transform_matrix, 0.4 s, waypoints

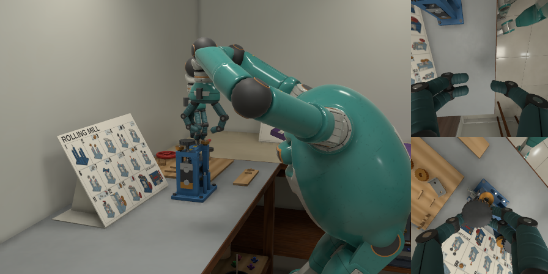R 465 -88 1006, 0 0 -100, -48 88 0, 40, tips 0 -34 145, 12 27 146, -12 21 146. L 412 211 1075, -1 1 -100, -93 36 1, 34, tips 0 26 130, 12 -25 130, -12 -25 130. Base. Camera 313 1592 1369, 7 -97 -22, -100 -7 -1
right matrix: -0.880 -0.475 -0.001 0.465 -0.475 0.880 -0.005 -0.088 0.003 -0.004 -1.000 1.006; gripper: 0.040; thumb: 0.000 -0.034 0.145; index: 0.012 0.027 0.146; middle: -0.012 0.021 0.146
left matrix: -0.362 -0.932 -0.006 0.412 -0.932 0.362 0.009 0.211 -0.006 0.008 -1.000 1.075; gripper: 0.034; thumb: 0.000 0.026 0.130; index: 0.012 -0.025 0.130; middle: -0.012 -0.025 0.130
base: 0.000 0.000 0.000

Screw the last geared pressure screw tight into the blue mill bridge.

right matrix: -0.911 -0.412 -0.010 0.458 -0.412 0.911 -0.010 -0.088 0.013 -0.005 -1.000 1.007; gripper: 0.025; thumb: 0.000 -0.005 0.136; index: 0.012 0.007 0.140; middle: -0.012 0.004 0.140
left matrix: -0.362 -0.932 -0.004 0.411 -0.932 0.362 0.009 0.211 -0.007 0.006 -1.000 1.076
base: 0.000 0.000 0.001
